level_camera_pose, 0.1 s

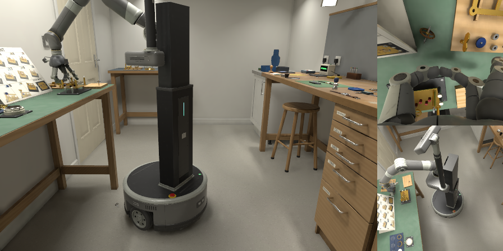R -822 202 1593, -1 100 7, 18 -7 98, 0, tips 0 -12 158, 30 119 162, 0 7 160, -30 120 161. Base. Camera 1130, 0 30 96, 100 0 0
R295550648499600507518493598000t500500500i500500500m500500500r500500500 B500500500

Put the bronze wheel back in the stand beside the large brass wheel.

R293550648493599509508492599007t500494500i500504496m500508499r500503497
